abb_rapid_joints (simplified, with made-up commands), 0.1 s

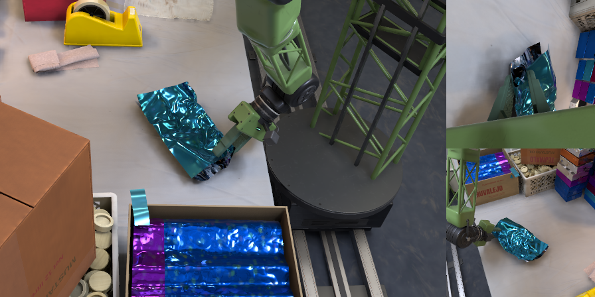R joints -12 84 131 15 -77 103, 679 67 770, 68 -12 -73, 71 -13 69, 26. Torso joints 937. Base. Camera 1372 685 1821, -51 -44 -74, -75 65 13
MoveAbsJ [-11.8,83.6,131.4,15.1,-76.9,102.8], v10, fine, tool0;
g_MoveTo 26.0;
Set_torso [937.5];
Set_base [0.0,0.0,0.0];

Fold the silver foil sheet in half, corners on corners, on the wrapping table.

MoveAbsJ [-12.5,85.2,131.6,16.4,-81.8,103.3], v80, fine, tool0;
